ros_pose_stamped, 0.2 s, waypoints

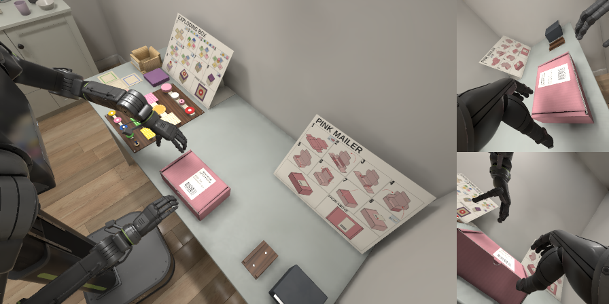R 300 -165 121, 77 13 -62, 61 10 78, 61, tips 12 2 104, 18 76 105, 4 77 106, -10 77 102, -23 77 91. L 409 23 150, 3 -5 -100, -65 75 -6, 81, tips 12 8 104, 18 -87 105, 4 -88 105, -11 -88 102, -23 -86 87. Base. Camera 270 -490 858, 36 44 -82, 83 -56 5
right_pose: {position: {x: 0.2999, y: -0.1654, z: 0.1214}, orientation: {x: 0.581, y: 0.688, z: 0.332, w: 0.281}}
right_gripper: {position: 0.0613}
right_thumb: {thumb_x: 0.0122, thumb_y: 0.0022, thumb_z: 0.1041}
right_index: {index_x: 0.0176, index_y: 0.0757, index_z: 0.1052}
right_middle: {middle_x: 0.0038, middle_y: 0.0767, middle_z: 0.1055}
right_ring: {ring_x: -0.0102, ring_y: 0.0767, ring_z: 0.1023}
right_little: {little_x: -0.0229, little_y: 0.0769, little_z: 0.0907}
left_pose: {position: {x: 0.4089, y: 0.0226, z: 0.1502}, orientation: {x: -0.349, y: 0.937, z: -0.029, w: 0.006}}
left_gripper: {position: 0.0806}
left_thumb: {thumb_x: 0.0122, thumb_y: 0.0083, thumb_z: 0.1039}
left_index: {index_x: 0.0176, index_y: -0.0870, index_z: 0.1049}
left_middle: {middle_x: 0.0037, middle_y: -0.0882, middle_z: 0.1054}
left_ring: {ring_x: -0.0108, ring_y: -0.0876, ring_z: 0.1021}
left_little: {little_x: -0.0232, little_y: -0.0864, little_z: 0.0866}
base: {forward: 0.0000, left: 0.0000, turn_left: 0.000}

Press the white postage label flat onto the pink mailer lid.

right_pose: {position: {x: 0.3004, y: -0.1667, z: 0.1238}, orientation: {x: 0.581, y: 0.686, z: 0.334, w: 0.283}}
right_gripper: {position: 0.0614}
right_thumb: {thumb_x: 0.0123, thumb_y: 0.0023, thumb_z: 0.1041}
right_index: {index_x: 0.0175, index_y: 0.0759, index_z: 0.1052}
right_middle: {middle_x: 0.0038, middle_y: 0.0768, middle_z: 0.1055}
right_ring: {ring_x: -0.0102, ring_y: 0.0769, ring_z: 0.1023}
right_little: {little_x: -0.0231, little_y: 0.0765, little_z: 0.0906}
left_pose: {position: {x: 0.4107, y: 0.0262, z: 0.1507}, orientation: {x: -0.353, y: 0.935, z: -0.029, w: 0.010}}
left_index: {index_x: 0.0176, index_y: -0.0870, index_z: 0.1053}
left_middle: {middle_x: 0.0039, middle_y: -0.0882, middle_z: 0.1055}
left_ring: {ring_x: -0.0108, ring_y: -0.0877, ring_z: 0.1020}
left_little: {little_x: -0.0236, little_y: -0.0859, little_z: 0.0863}
base: {forward: 0.0001, left: 0.0000, turn_left: 0.000}
